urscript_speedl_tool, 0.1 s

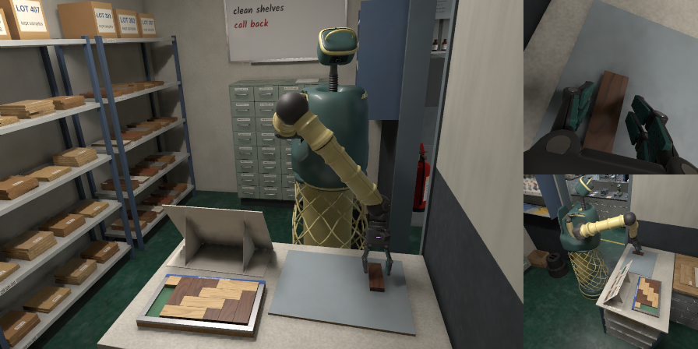R 379 802 1058, -10 90 -43, -97 0 23, 64. Base. Camera 860, -2 36 93, 100 5 0

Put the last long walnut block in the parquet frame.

speedl(in_tool([-0.010, -0.005, 0.031, 0.00, 0.00, 0.00]), a=5)
rq_move(109)
set_base([0.000, 0.000, 0.00])
